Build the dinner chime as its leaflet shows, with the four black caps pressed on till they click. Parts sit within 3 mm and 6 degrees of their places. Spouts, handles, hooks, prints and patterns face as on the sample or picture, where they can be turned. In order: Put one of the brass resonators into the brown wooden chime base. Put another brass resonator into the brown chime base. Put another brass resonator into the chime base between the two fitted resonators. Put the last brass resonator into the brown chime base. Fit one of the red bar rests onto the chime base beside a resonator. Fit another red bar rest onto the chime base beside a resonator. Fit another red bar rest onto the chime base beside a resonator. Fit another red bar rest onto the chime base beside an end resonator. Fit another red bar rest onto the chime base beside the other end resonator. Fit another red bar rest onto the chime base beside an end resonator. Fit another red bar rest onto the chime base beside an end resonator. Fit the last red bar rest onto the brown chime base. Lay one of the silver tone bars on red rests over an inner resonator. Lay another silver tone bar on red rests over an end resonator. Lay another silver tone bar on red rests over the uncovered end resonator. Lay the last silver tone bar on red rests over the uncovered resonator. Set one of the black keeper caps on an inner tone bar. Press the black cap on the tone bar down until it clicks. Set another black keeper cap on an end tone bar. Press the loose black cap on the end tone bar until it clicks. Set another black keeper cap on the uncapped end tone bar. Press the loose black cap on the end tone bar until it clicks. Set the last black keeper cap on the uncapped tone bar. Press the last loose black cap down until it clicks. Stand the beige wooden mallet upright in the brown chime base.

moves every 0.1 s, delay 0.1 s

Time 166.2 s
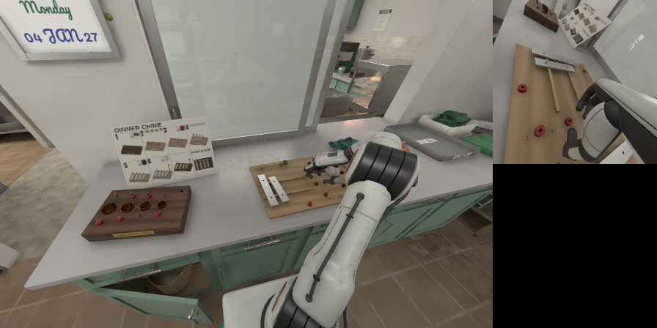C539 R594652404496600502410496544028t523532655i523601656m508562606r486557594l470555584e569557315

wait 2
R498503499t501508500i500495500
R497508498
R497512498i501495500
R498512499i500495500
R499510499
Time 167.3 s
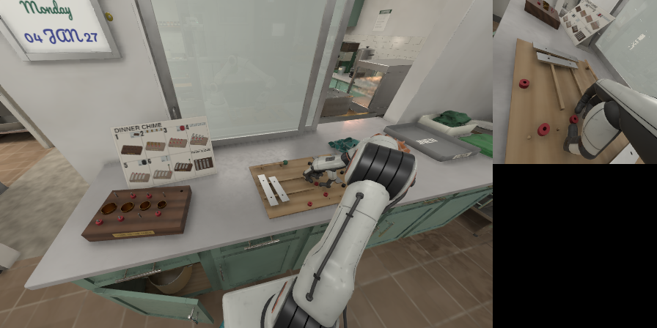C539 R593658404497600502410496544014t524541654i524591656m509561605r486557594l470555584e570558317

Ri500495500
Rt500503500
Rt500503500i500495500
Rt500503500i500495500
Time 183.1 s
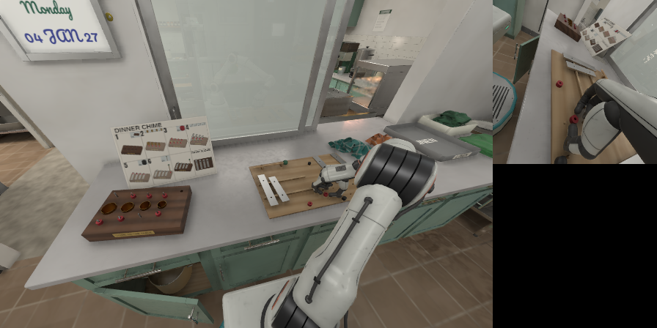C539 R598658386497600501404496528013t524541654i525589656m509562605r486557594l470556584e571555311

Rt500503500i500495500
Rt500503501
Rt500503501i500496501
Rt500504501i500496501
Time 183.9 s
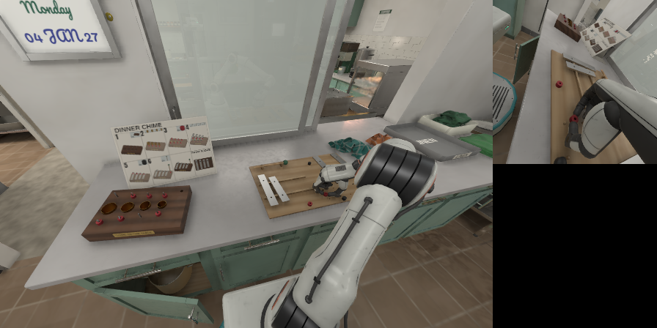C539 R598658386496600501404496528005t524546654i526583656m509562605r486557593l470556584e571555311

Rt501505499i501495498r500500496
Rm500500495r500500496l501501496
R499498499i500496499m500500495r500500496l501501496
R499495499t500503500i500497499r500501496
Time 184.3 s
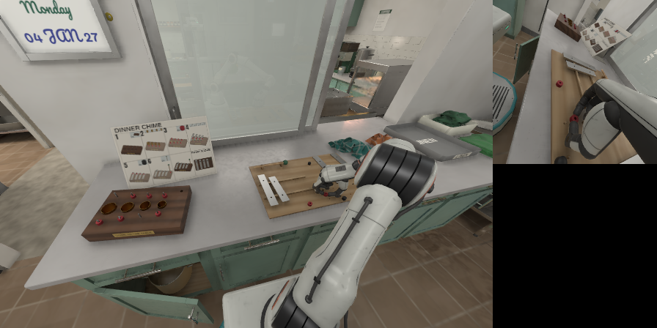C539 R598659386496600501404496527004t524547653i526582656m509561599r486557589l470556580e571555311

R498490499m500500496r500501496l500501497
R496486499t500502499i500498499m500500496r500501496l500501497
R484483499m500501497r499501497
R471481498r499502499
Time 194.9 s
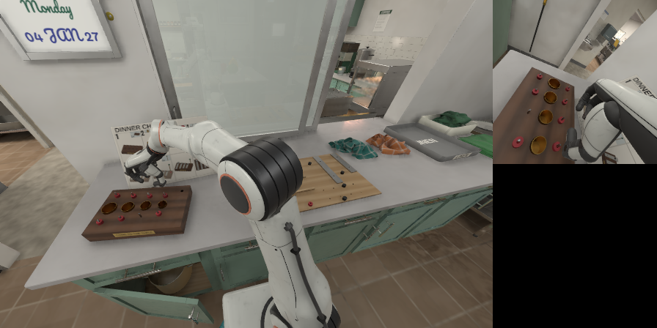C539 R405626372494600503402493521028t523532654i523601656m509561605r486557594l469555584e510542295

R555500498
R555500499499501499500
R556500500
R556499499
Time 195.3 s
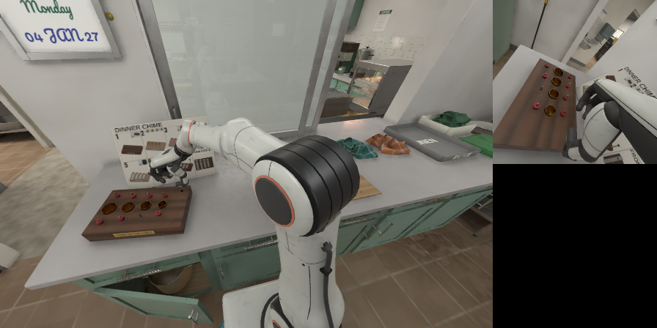C539 R429626372493600503403493522028t523532654i523601656m509561605r486557594l469555585e522537286

R556499499499500498500
R555500499
R555500499499501498500
R556500499
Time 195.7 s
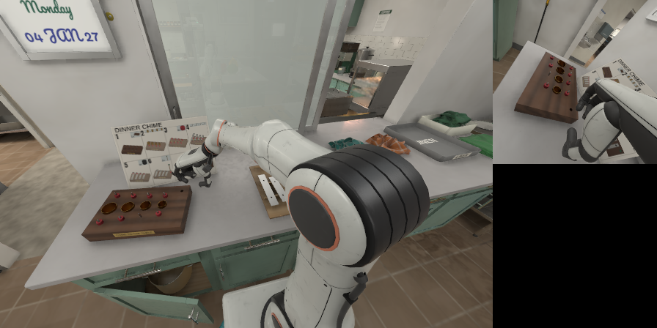C539 R453626372494600503403493523028t523532654i523601656m509561605r486557594l469555585e530535278

R555500500
R555500500
R555500500
R555500500498501498500
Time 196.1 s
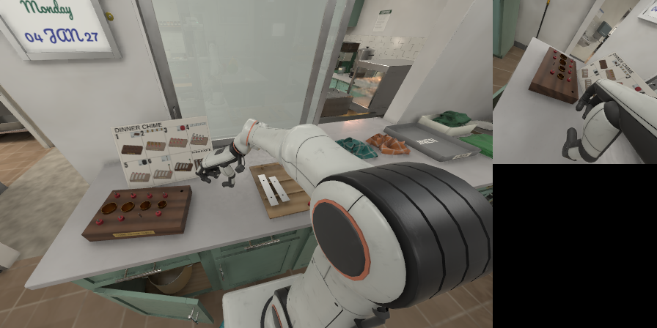C539 R476626372494600503403493523028t523532654i523601656m509561605r486557594l469555585e533534271

R555500500
R556500499
R556500500
R556501500
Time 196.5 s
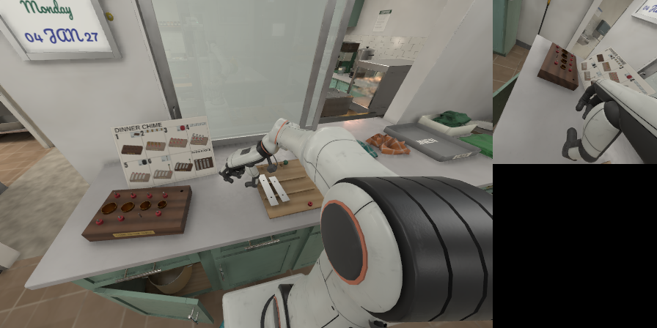C539 R500626372494600502403494524028t523532654i523601656m509561605r486557594l469555585e534534269

R556501500499501498500
R555500500
R555500500
R556501500
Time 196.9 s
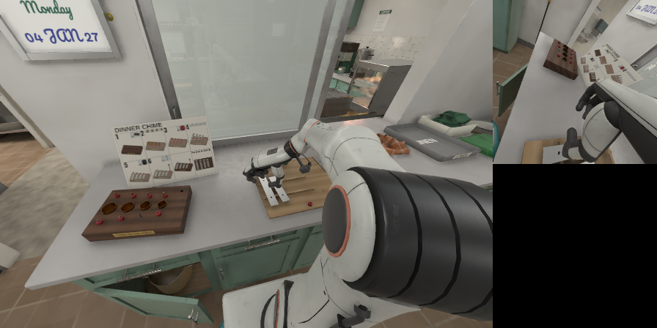C539 R524626372495600502403494525028t523532654i523601656m509561605r486557594l469555585e535534272

R556501500
R555500500499501498500
R555502500
R555504499
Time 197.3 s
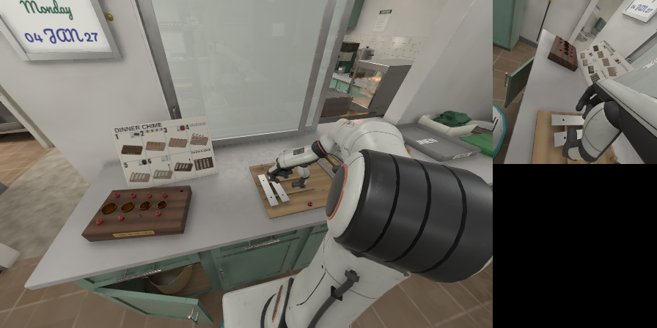C539 R548626372495600502404495526028t523532654i523601656m509561605r486557594l469555585e539535279

R553511499
R550520500499501499500
R544531500
R533539499
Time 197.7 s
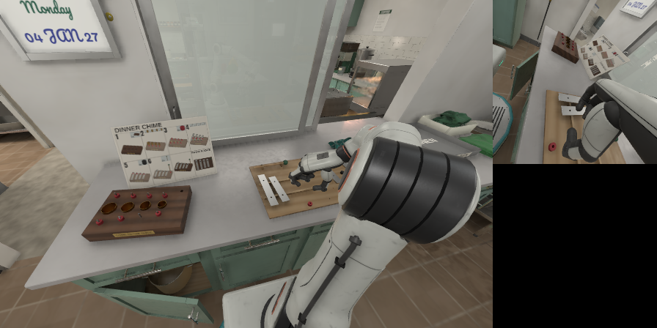C539 R569634372495600502404495527028t523532654i523601656m509561605r486557594l469555585e548538289

R522542499
R511538500
R504528500500500498500
R501517499
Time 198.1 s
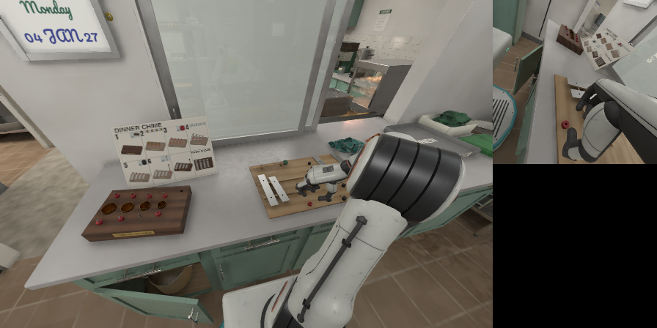C539 R575650372496600501404496527028t523532654i523601656m509561605r486557594l469555585e555541295

R499507499
hold
hold
hold
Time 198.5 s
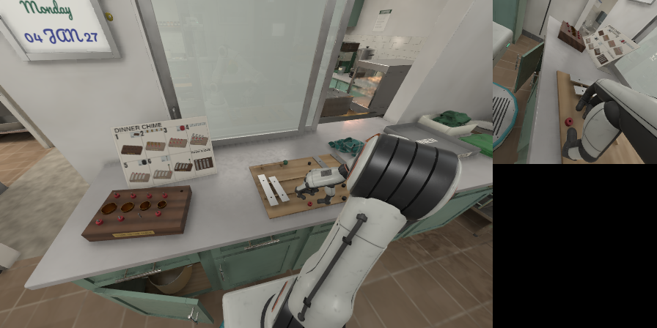C539 R575652372497600501404496527028t523532654i523601656m509561605r486557594l469555585e555541296

hold
hold
R499500500
hold
hold
hold
R499499499
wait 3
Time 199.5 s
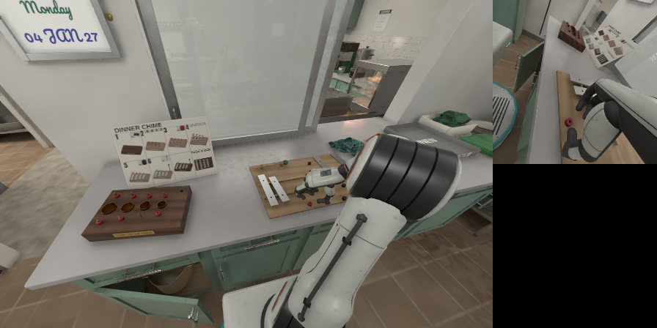C539 R575652372497600501404496527028t523532654i523601656m509561605r486557594l469555585e555541296

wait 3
R499504499t501508500i501495500
R499509499
R499512500i501495500
R499513500i500495500
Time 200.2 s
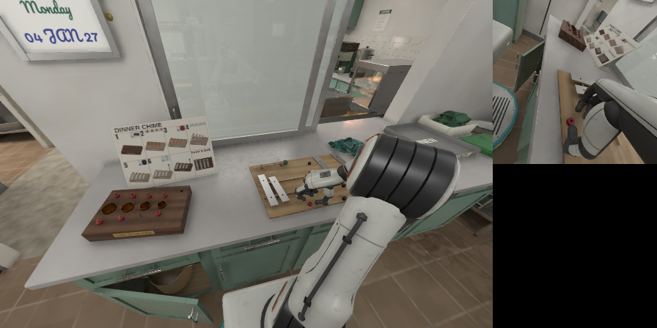C539 R575656372497600501404496527018t524539655i524596656m509561605r486557594l469555585e556542297

R499510499t500501500i500495500
R499506499t500501500i500495500
Rt500502500i500495500
R499502499i501495500
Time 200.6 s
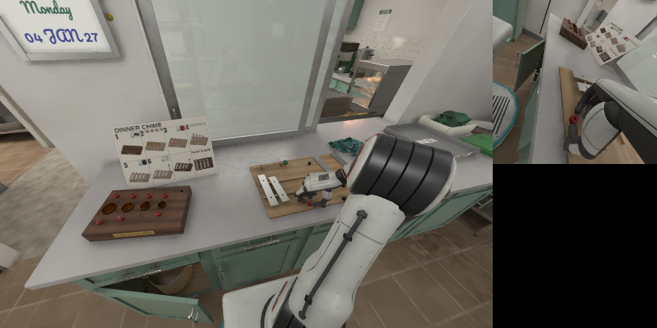C539 R575659372497600501404497527014t524540654i525590656m509561605r486557594l469555585e556542298

Rt500503500i500495500
Rt500503501i500495501
Rt500503501i500496501
R500502499t500503501i500496501
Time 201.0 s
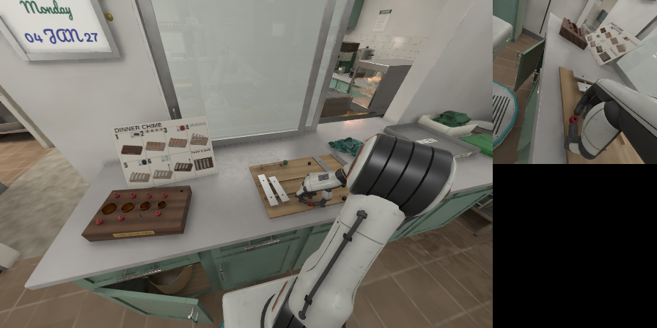C539 R575659372497600501404496527008t524543654i525585657m509561605r486557594l469555585e556542298

Rt500504500i500495500
Rt500504500i501495500
Rt500499500i500499500
Rt500502499i500498499m500500499r500500499l501500499
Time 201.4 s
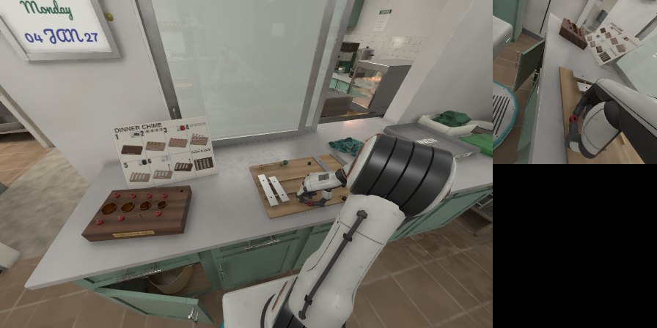C539 R575659372497600501404496527005t524545654i526582656m509561605r486557594l469555585e556542298

Rt501504498i501496498m500500496r500500496l501501496
Rt501505498i501495498m500499495
Rm500500495r500500496l501501496
Rt501505499m500500495r500500496l501501496
R500498499m500500495r500501496
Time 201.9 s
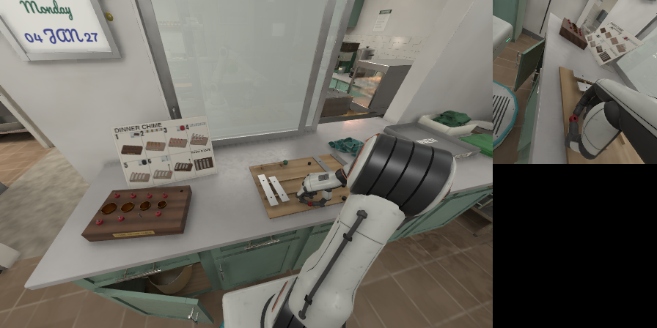C539 R575659372497600501404496527004t524546653i526581656m509561599r486557589l470556580e556542298

R499494499t500504500i500497499m500500496r500501496l500501497
R499490499m500500496r500501496l500501497
R496487499t500502499i500497499m500501497r500501496l500501497
R486483498m500502498r500502498
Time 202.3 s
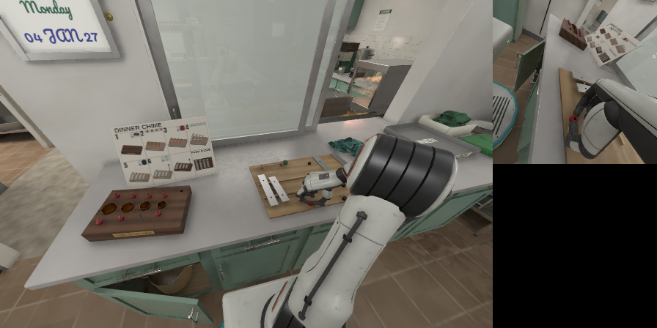C539 R575656372497600501404496527004t524546654i526582656m509561594r486558584l470558576e555541296

R473478496
R463473495m500501501l500500501
R457471494499501500500
R456472494
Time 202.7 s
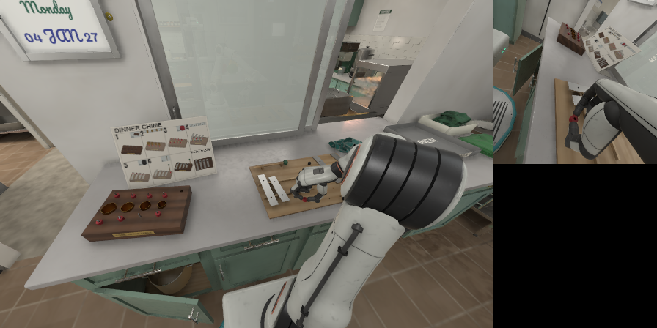C539 R562646370497600501404497527005t524546654i526582656m509563593r486560583l469558575e545537287

R454471493500501501500
R455474493
R454477494
R452480494500501501500
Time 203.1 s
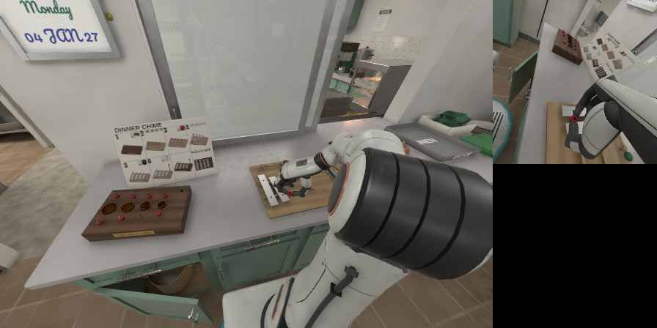C539 R542634367498600501404498529005t524546654i526582656m509563593r486560583l469558575e536534273

R450482493
R449486493500501502500
R448489493500501502500
R449492493
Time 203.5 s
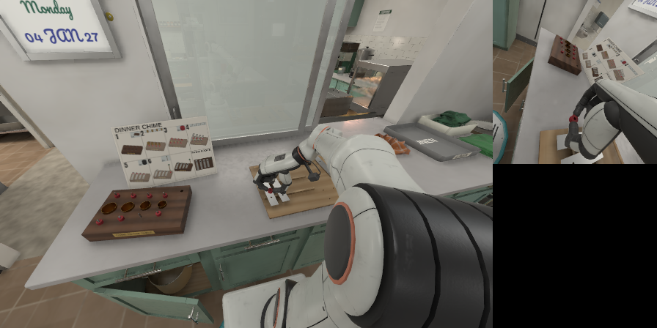C539 R520627364498600501405498530005t524546654i526582656m509563593r486560583l469558575e532535262

R448495493
R448498494501501501500
R448499493501502502500
R448500493
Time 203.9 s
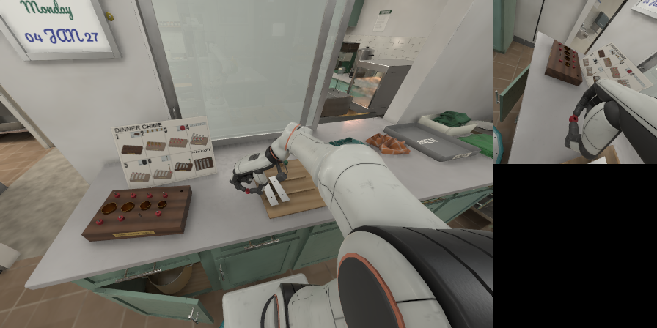C539 R497626361498600501405498531005t524546654i526582656m509563593r486560583l469558575e535535256

R448500493501501502500
R447500493
R448499493501501501500
R449500494
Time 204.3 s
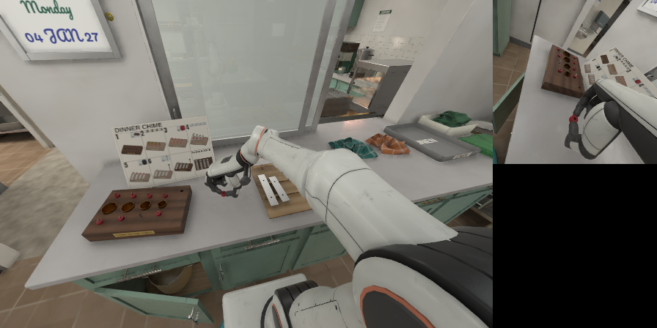C539 R474626358498600501405498533005t524546654i526582656m509563593r486560583l469558575e538535257

R447500493501501502500
R447502493
R449502494501501502500
R448504494
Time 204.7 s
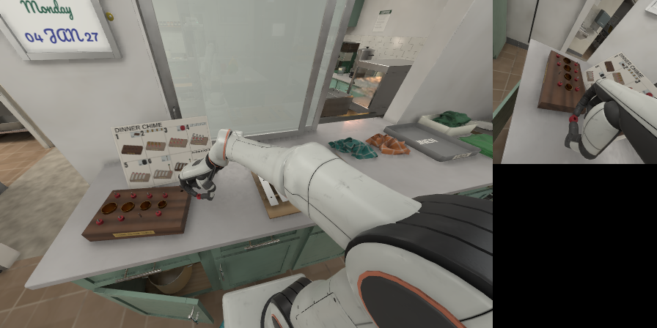C539 R451626355499600501406498534005t524546654i526582656m509563593r486560583l469558575e536534265

R447504493500501502500
R448506493501501502500
R448507494501501502500
R449509494501501502500
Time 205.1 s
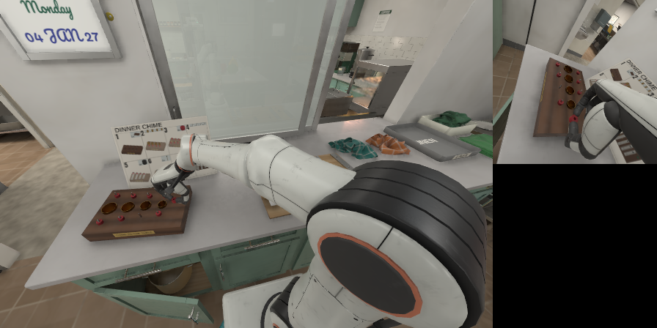C539 R427628352498600502406498535005t524546654i526582656m509563593r486560583l469558575e528535274

R449510494501501502500
R450511493
R454513494501501502500
R463514496
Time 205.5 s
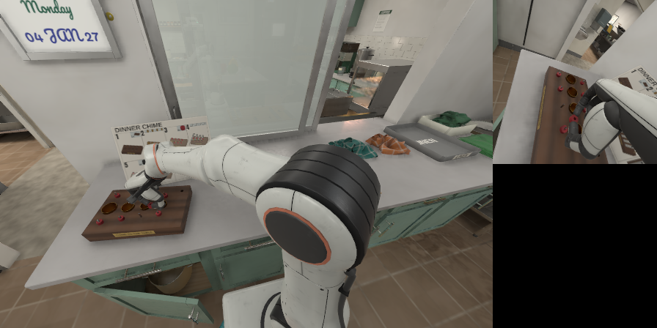C539 R405633348498600502407498536005t524546654i526582656m509563593r486560583l469558575e516537282

R474514497
R487510499
R496507500
R500503500500500501500
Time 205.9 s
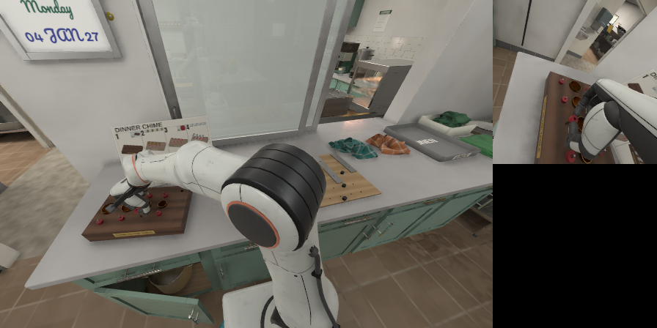C539 R395638347497600502407497537005t524546654i526582656m509563593r486560583l469558575e510539285

hold
hold
hold
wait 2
R502499500
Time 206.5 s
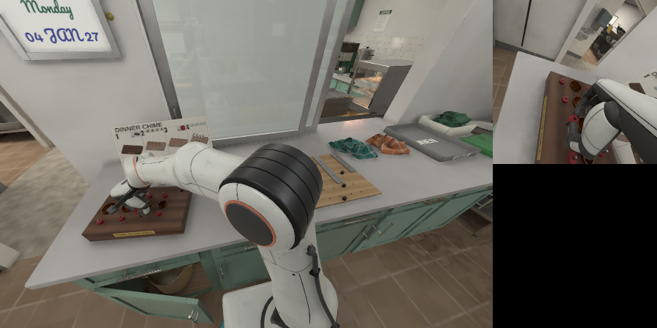C539 R395639347497600502407496537005t524546654i526582656m509563593r486560583l469558575e510539285

hold
R502499500
hold
hold
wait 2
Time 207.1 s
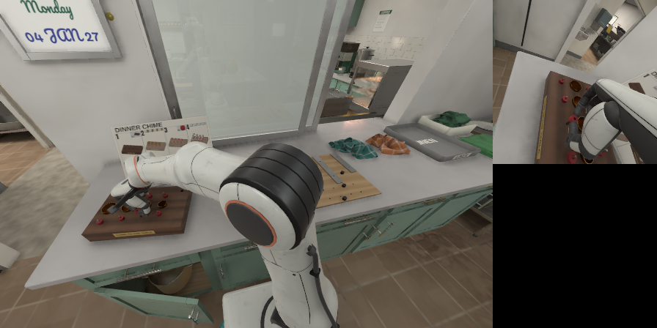C539 R395639348497600502407496537005t524546654i526582656m509563593r486560583l469558575e510539285

hold
R502499499500500501500
R503500499501500502500
R503501499501500503500
R502501499
R501501500
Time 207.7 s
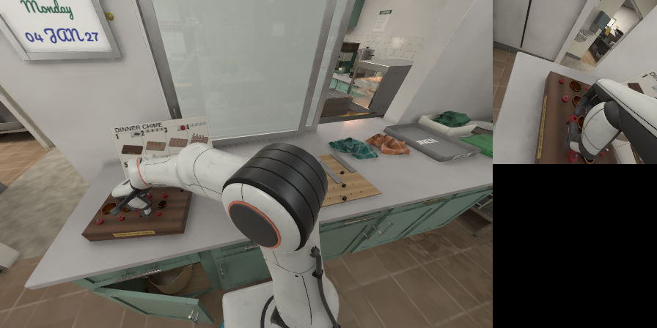C539 R396639347494600503407493536005t524546654i526582656m509563593r486560583l469558575e511539284

R500503501
R500504501
R501504500
R502503499
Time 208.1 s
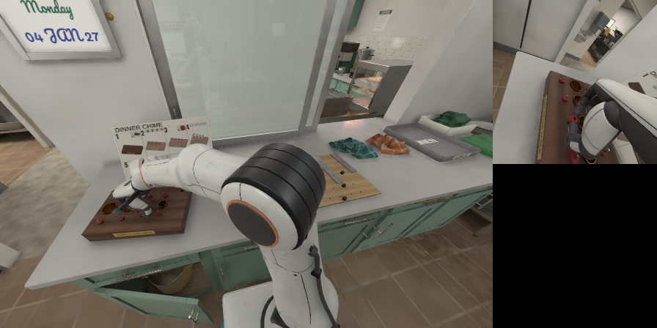C539 R395641348494600503407493537005t524546654i526582656m509563593r486560583l469558575e510539285

R502504500
R501504500
R501504500
R501504499
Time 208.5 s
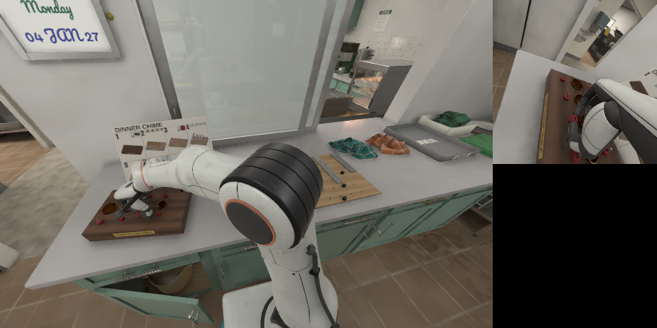C539 R395643348494600503407493536005t524546654i526582656m509563593r486560583l469558575e510539286

R502504499
R501504500
R501504500
R501503500
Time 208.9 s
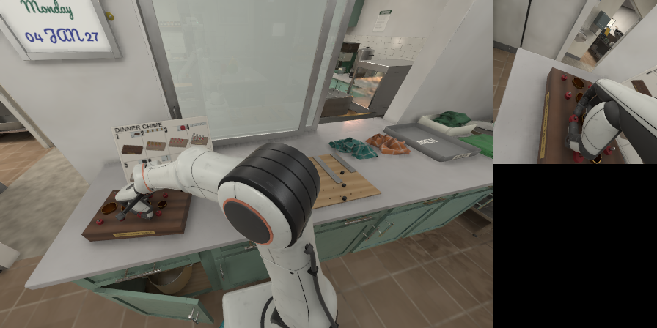C539 R395645348494600503407493537005t524546654i526582656m509563593r486560583l469558575e509540286

hold
hold
Rt500502500i500498499
R501498500t500501500i500499500
R501497500t500499500i500501500
